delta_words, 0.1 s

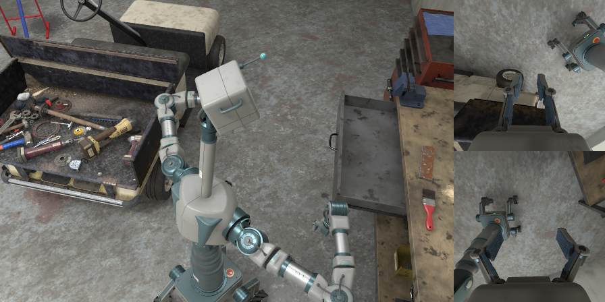R 410 1397 725, 0 100 0, 67 0 -74, 96. L 28 1384 1338, 0 100 0, -7 0 -100, 30. Base. Camera 1644, 0 76 65, 100 0 0

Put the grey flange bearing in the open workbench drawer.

R away 1 L down 1 away 1 tipaway 0 B485477530
